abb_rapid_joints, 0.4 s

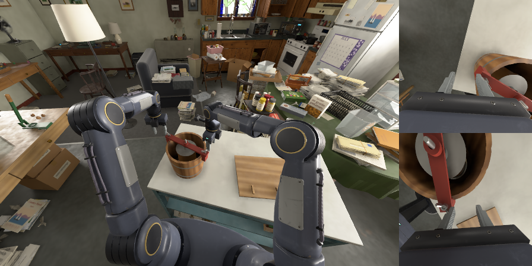R joints -25 55 17 68 -32 74 -25, 511 69 240, 1 -1 -100, 97 -26 1, 50. L joints 9 34 -7 73 -17 68 1, 536 373 241, 0 0 -100, 17 -99 0, 50. Torso joints 577. Base. Camera 52 21 792, 68 16 -71, 23 -97 0
T_ROB_R: MoveAbsJ [-24.6,54.9,17.4,67.9,-32.1,74.1,-25.3], vmax, fine, tool0;
T_ROB_R: g_MoveTo 49.6;
T_ROB_L: MoveAbsJ [9.3,34.0,-6.7,73.4,-16.7,68.3,0.7], vmax, fine, tool0;
T_ROB_L: g_MoveTo 49.6;
Set_torso [576.6];
Set_base [0.0,0.0,0.0];

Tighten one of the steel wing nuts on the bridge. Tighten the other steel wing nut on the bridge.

T_ROB_R: MoveAbsJ [-25.7,52.0,19.6,75.2,-33.0,71.5,-29.1], vmax, fine, tool0;
T_ROB_R: g_MoveTo 49.7;
T_ROB_L: MoveAbsJ [3.8,34.5,-8.6,75.1,-16.4,67.4,13.9], vmax, fine, tool0;
T_ROB_L: g_MoveTo 49.7;
Set_base [0.3,0.1,0.0];
